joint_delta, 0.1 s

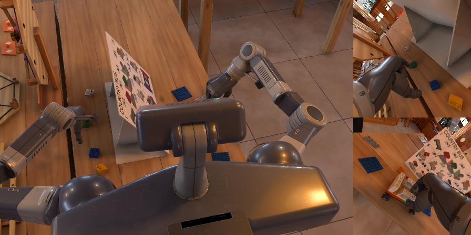R joints 42 76 -72 54 108 -94 -94, 547 -229 99, 7 7 -99, -26 96 5, 14, tips 15 26 124, 15 68 126, 6 43 73, -9 40 65, -21 39 59. L joints 65 89 -95 103 68 -53 35, 523 258 112, 0 0 -100, -98 18 0, 48, tips 15 -3 124, 15 -90 125, 6 -43 74, -10 -40 66, -21 -39 59. Torso joints 486. Base. Camera -319 101 1129, 63 -13 -77, -21 -98 0

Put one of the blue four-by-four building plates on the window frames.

R500507505503503494507501t500500500i500500500m500500501r500500500l500500500 L500500500500500500500501t500500500i500500500m500500499r500500500l501500499 B500500500
